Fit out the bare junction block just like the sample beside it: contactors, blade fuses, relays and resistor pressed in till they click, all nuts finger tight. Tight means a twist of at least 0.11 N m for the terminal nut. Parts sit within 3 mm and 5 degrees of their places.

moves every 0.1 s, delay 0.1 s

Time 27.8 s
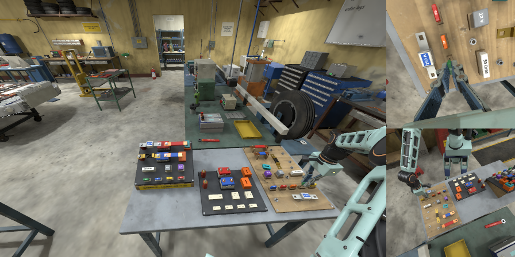C536 R649657346501600500493500600008e601545288

R458480491500500500500
R450492489
R448499488
R447500488
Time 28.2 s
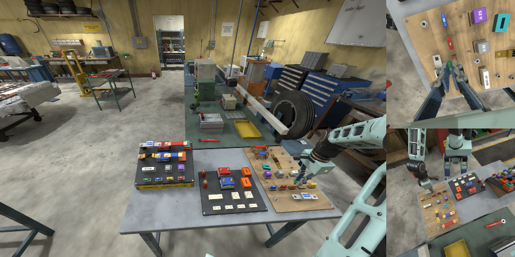C536 R628650341501600501493499600008e587528281

R447499488
R447500488
R448500488
R447500489
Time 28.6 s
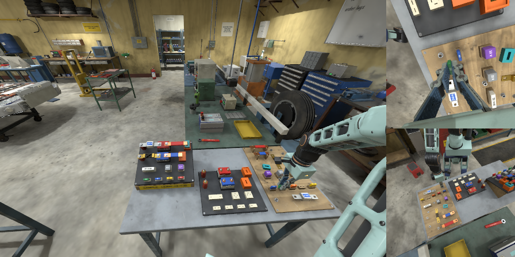C536 R607650336501600501493499600008e579522278

R447500489
R447500488
R448500488
R447500488
